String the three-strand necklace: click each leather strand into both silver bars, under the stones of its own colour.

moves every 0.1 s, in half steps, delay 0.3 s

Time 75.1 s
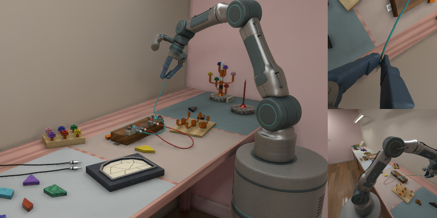C517 R502602722460592501410461479008e580520647

R524402437537490502500
R527406431536490503500
R530410424532488505500
R531418415526488505500
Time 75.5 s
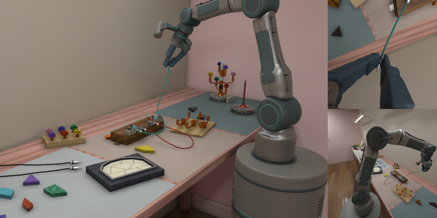C517 R506582710459588526412470463008e593508622

R530430407521486505500
R528450397515486505500
R525472389510484505500
R522504386503484503500
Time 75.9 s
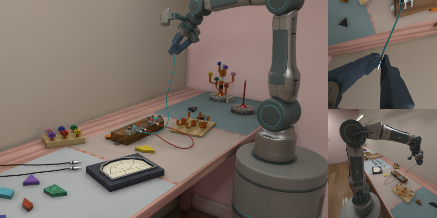C517 R512566693454580539416476451008e610504602

R512534390500482500500
R504564402497482497500
R497584415493482494500
R494600429491482488500
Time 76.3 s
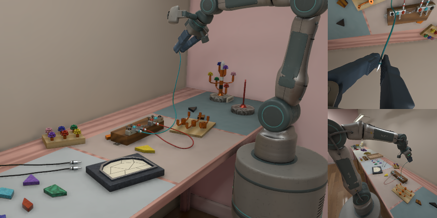C517 R516565671448576538423477440008e625506591

R491610444491482482500
R489614455489482478500
R488616464490484474500
R489616472490484469500
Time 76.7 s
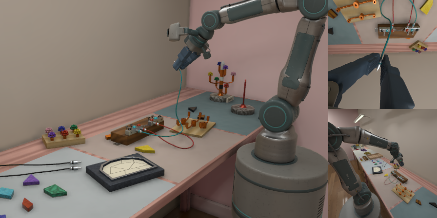C517 R514584656449581529429480432008e626506593

R490614480489484466500
R490606487488484464500
R491598493489486461500
R492592497491488461500
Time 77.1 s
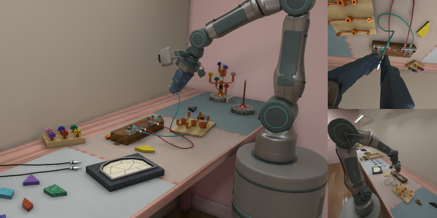C517 R511608650465592518434489426008e609504602

R494588500491488461500
R496574501491490467500
R497556503492492475500
R499536503496496484500
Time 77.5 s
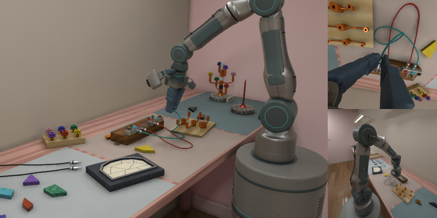C517 R509628650490599508440501420008e586508613

R499524503497498493500
R496516501499498496500
R497512503
R498508501
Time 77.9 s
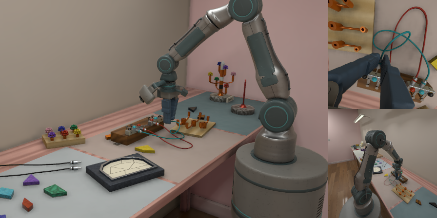C517 R508637650503600504443505418008e574513618

R501504502
R502500499501500502500
hold
R502496499
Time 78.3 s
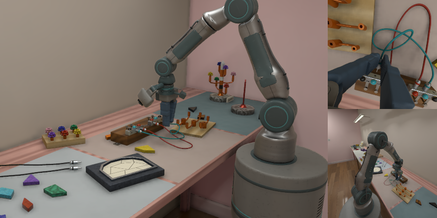C517 R507640651504600504444505417008e571514619

hold
hold
R503498501
hold
R503498501
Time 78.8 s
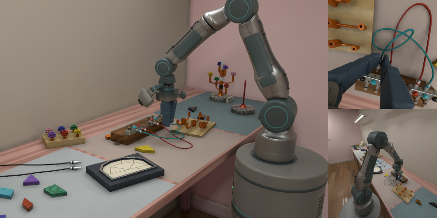C517 R507640651503600504444505418008e572514619

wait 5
R500498500
R496500501
R491500506
R488500507
R490498508
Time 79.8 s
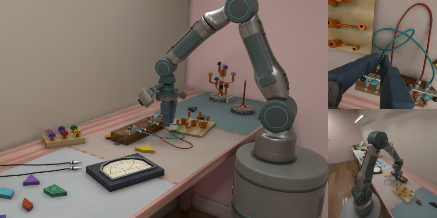C517 R507640651503600504444505418008e571514619

R493498505
R493498505
R493498505
R492498507
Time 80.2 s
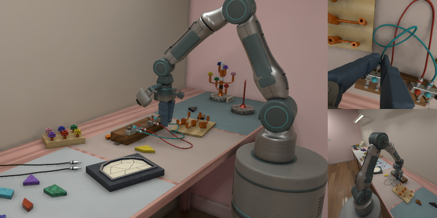C517 R505640653504600504444505418008e570515620

R494496507
R494496507500500500500
R492496507
hold
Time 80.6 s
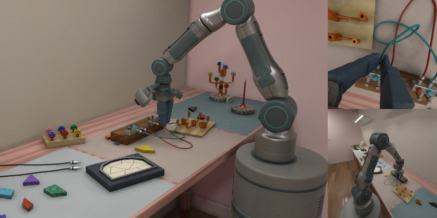C517 R504640654504600504444505417008e568516621

hold
hold
R501498502501500502504
R504498499
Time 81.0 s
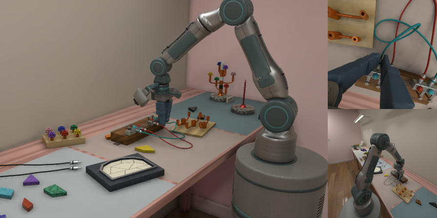C517 R503640654504600503444505417008e567516621

R512504493501502502500
R523508487501504502500
R521506487
hold
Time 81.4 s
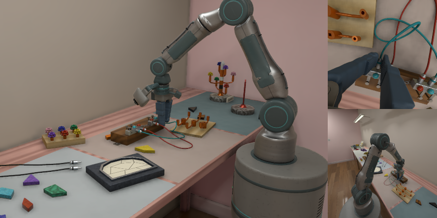C517 R503641654504600504444505418012e568516621

hold
hold
R502498499500500500488
hold
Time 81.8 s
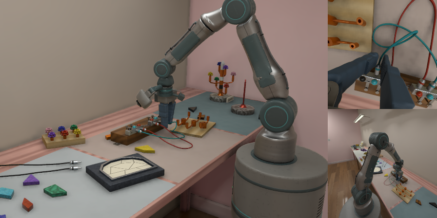C517 R506642652503600504442505418012e569515620

hold
hold
hold
hold
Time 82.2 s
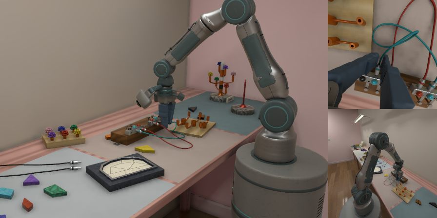C517 R506642652503600504443505418010e569515620

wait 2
R499498503503500501500
R493498505
R488498509
R484498513
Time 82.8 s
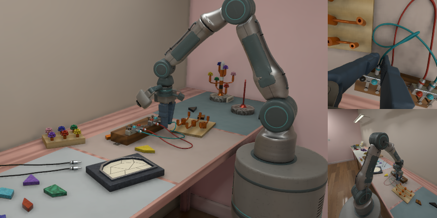C517 R506642652503600504442505418009e569515620

R478498515
R475496518
hold
hold
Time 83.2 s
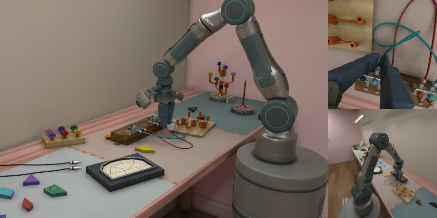C517 R505642653504600504442506419009e568516621

hold
R491496506
R500496500
R504496499
hold
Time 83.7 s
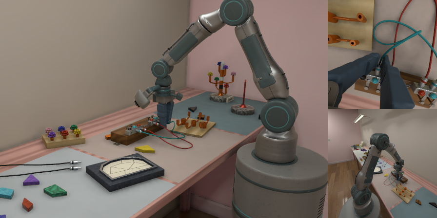C517 R504642653504600504442506419009e567516621

hold
hold
hold
hold
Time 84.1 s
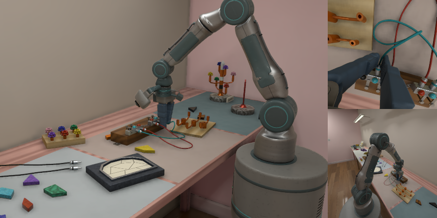C517 R504642653503600505442505418009e568516621

R504494499
hold
hold
hold
R503496497500500500510
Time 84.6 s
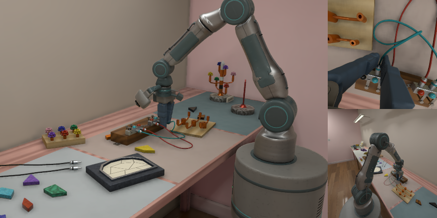C517 R504642653503600505442505418009e569515620

R501496497500500500503
hold
hold
R502498499
hold
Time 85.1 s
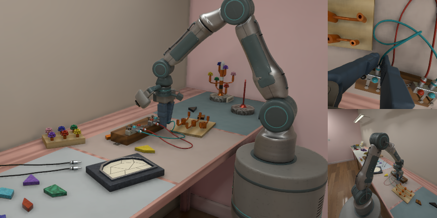C517 R504642653503600505442505418012e569515620

hold
hold
hold
R500500500
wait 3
R503476501501502502500
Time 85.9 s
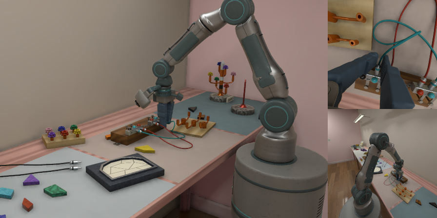C517 R504642653503600505442505418013e568516620

R501458502501504504524
R499452503504510511500
R497460503507518519500
R495464504509526522500
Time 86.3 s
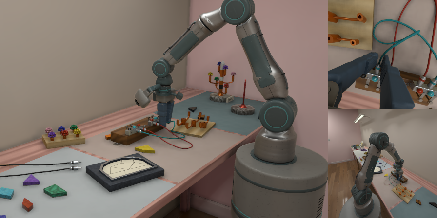C517 R504638653502600505441505419013e571514619

R489466504508528525500
R485466506508530527500
R483466507507530528500
R479468506504530526500
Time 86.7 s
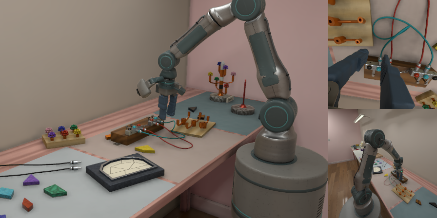C517 R503632654491599510431501428037e577511617

R476470510500530528500
R472472511498530527500
R472472511498530527500
R468474512498530527500
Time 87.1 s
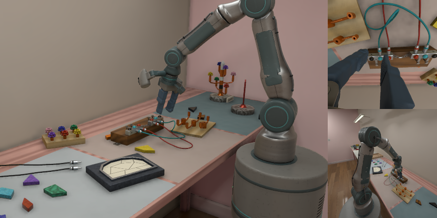C517 R499626656476595517418490443037e584509613

R467478513495530526500
R465480514491530525500
R462482513488530524500
R463484515487530522500
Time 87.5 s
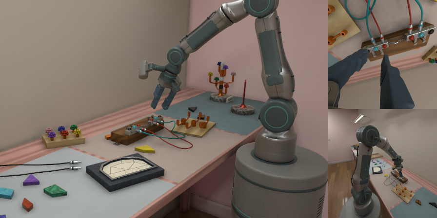C517 R492620658461589522411470465037e587508612

R463486515487530520500
R463490515485530517500
R464492512484528515500
R468494511485524512500
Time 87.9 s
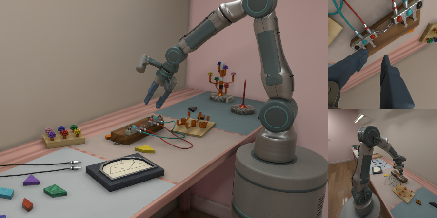C517 R484617662453585524412454487037e585508613

R474496510488520509500
R485496506493512505500
hold
hold
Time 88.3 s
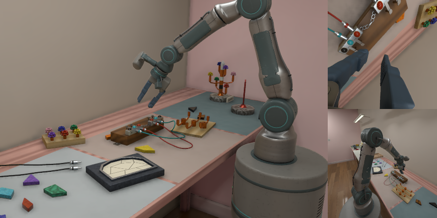C517 R477617664450583524416447508037e581510615

R502498499501500502500
R502498499
hold
hold
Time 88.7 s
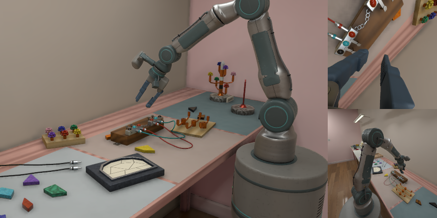C517 R476617664449583524416446510037e580510616

B499502500
B498508500
B496518500
B493529500
B491538500
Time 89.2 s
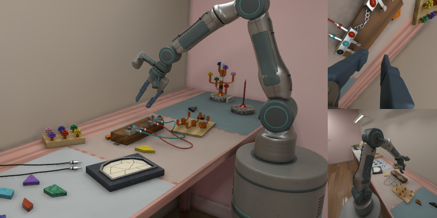C517 R476617664449583524417446510037e580510614

B489546500
B487554500
B485561500
B484566500
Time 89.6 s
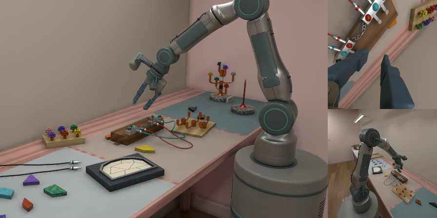C517 R472617652449583524417446510037e576510601

B483569500
B483571500
B482573500
B483573500
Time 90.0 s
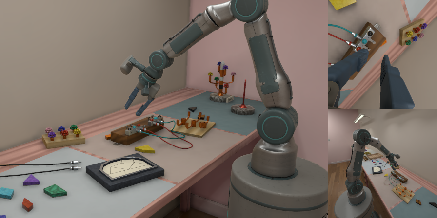C517 R465617628449583524417446510037e568510575

B483570500
B484566500
B485562500
B486556500
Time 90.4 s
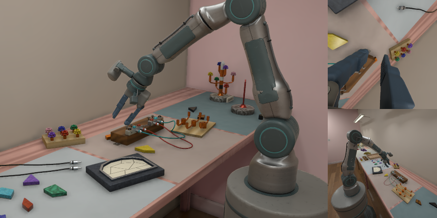C517 R456617599449583524417446510037e559510547

B488549500
B490540500
B493531500
B495522500
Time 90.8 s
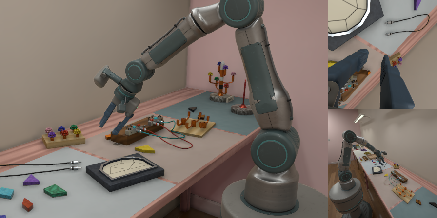C517 R448617575449583524416446510037e552510524

B497512500
hold
hold
hold
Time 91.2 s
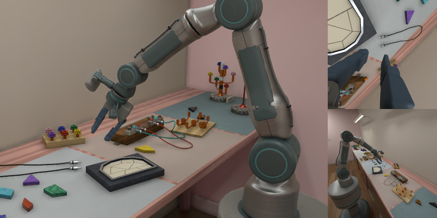C517 R445617564449583524416446510037e549510515

hold
hold
hold
R500498500
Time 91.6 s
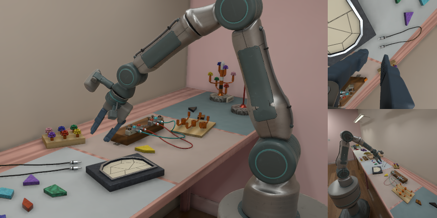C517 R445617564449583524416446510037e549510515

R493498503497508499500
R483498507493516498500
R471496509490524502500
R466496511486528503500
R460498514481532507500
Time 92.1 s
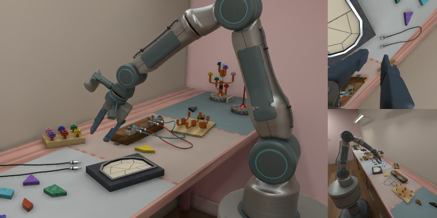C517 R444617564450583525417446513037e547511515

R456500515481532512500
R456506515480532514500
R458510512478532515500
R459514512478532515500
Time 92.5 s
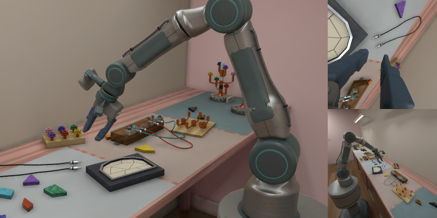C517 R436617567453585525423447536037e541514518

R462520513479534513500
R466528511481534507500
R472536511484536504500
R480540508487538499500
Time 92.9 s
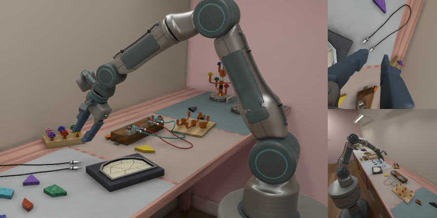C517 R427619570450583523439447559037e534518521

R488540507490538491500
R493538505494536485500
R498538505499536481500
R503534503504536477500
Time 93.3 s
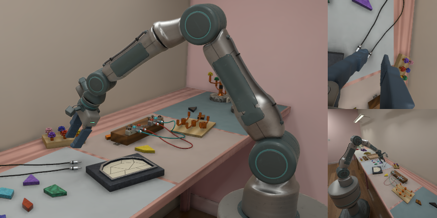C517 R422627572455586526458454578037e525524523

R506530504506534476500
R505522502507526480500
R506516504505518485500
R505508502505512490500
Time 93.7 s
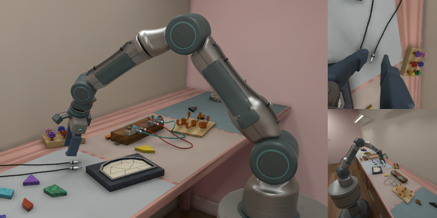C517 R421635573475591534472460587037e515531523

R504506500502508495500
R502502499503506497500
R504502500501504497500
R503500501501502497500
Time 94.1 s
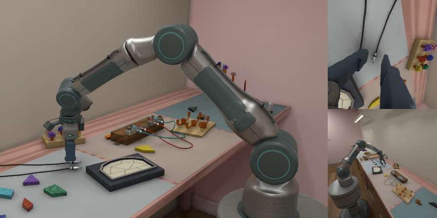C517 R422639573489591539479460589037e509536523

hold
hold
hold
hold
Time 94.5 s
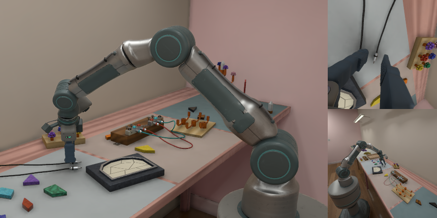C517 R422640573491591540481459589037e508537522

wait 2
R503518503500496500479
R502540506500490500500
R501548508
R500536506
R501524504
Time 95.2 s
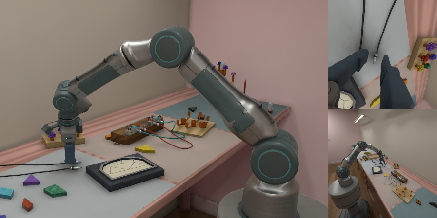C517 R422643574490591540478459589020e507538523

R503516503
R503512503
R501514504
R501514504500500500496
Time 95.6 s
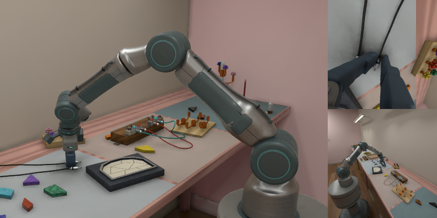C517 R421649575490591540477459588015e505540524

hold
R502512506502500499493
hold
hold
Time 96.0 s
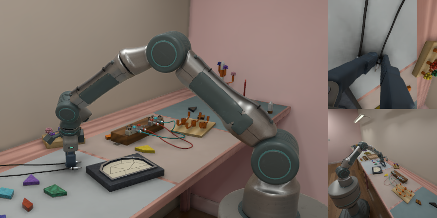C517 R421650574489592538477460589010e505541525

hold
R503492503
R503472503
R503446501
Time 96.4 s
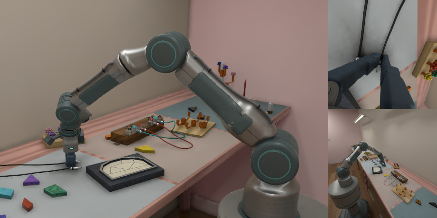C517 R421650575489591539477459588008e505541525

R504428499
R504422499
R503430501
R501452502
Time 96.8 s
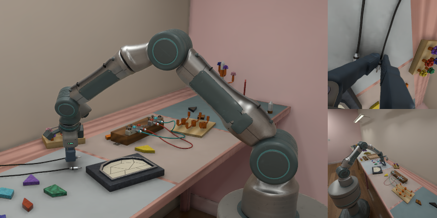C517 R421642575489591540477459588008e508537524

hold
R502496499
hold
hold
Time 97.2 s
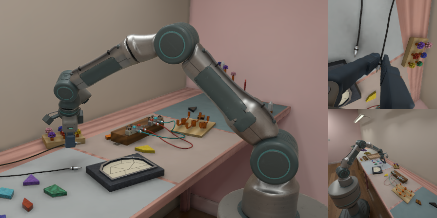C517 R421633575489591539477459588008e511534523

hold
R509494505498492501500
R514488509496482501500
R525482514495474504500
R528480517496468506500
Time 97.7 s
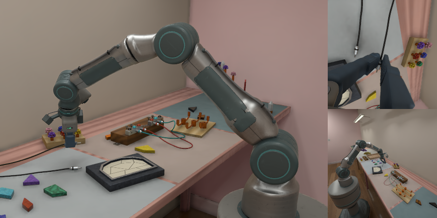C517 R422633575489591539475459588008e511534523

R534478521498464507500
R536478525500460506500
R538480526502460506500
R538480526507460506500
